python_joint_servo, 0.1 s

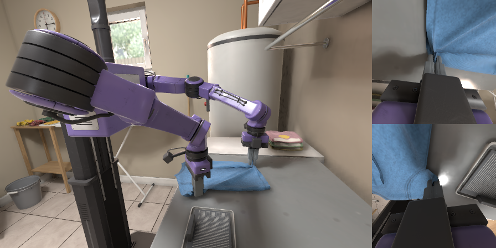R joints 99 45 56 115 -74 -72 59, 415 -159 872, -3 4 -100, 49 -87 -5, 3. L joints 85 1 66 41 -46 -88 -25, 613 53 877, -7 -1 -100, -100 -4 7, 6. Torso joints 805. Base. Camera 499 -628 1222, -22 94 -25, 98 21 -6
right.servo_j([1.720, 0.786, 0.983, 2.008, -1.292, -1.251, 1.030])
right.gripper.move(0.003)
left.servo_j([1.491, 0.024, 1.154, 0.710, -0.798, -1.538, -0.440])
left.gripper.move(0.006)
torso.move(0.805)
base.move(0.000, 0.000, 0.000)

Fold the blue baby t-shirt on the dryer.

right.gripper.move(0.001)
left.gripper.move(0.007)
